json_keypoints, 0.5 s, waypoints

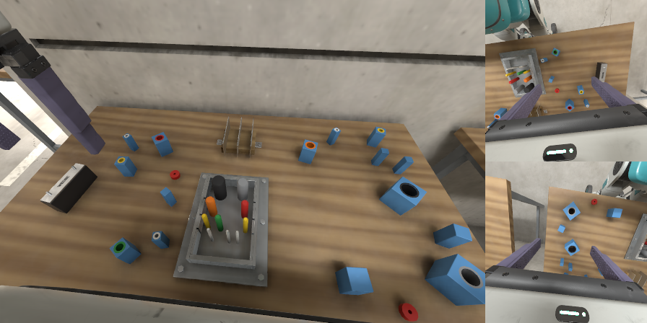R 342 -427 273, 0 0 -100, 0 100 0, 128. L 322 311 278, 0 -1 -100, -2 100 -1, 128. Base. Head 5 52. Camera 145 7 486, 62 6 -78, 10 -100 0
{"right": {"points": [341.6, -426.6, 393.1, 341.5, -500.5, 273.1, 341.6, -352.5, 273.2]}, "left": {"points": [321.3, 312.1, 397.6, 320.2, 384.7, 276.8, 323.0, 236.8, 278.4]}, "base": [0.0, 0.0, 0.000], "head": [0.095, 0.899]}

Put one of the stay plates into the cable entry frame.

{"right": {"points": [341.5, -426.4, 393.2, 341.5, -500.4, 273.2, 341.6, -352.4, 273.3]}, "left": {"points": [333.5, 355.7, 387.3, 320.1, 385.6, 250.1, 378.3, 257.6, 296.5]}, "base": [-0.1, 0.0, 0.000]}
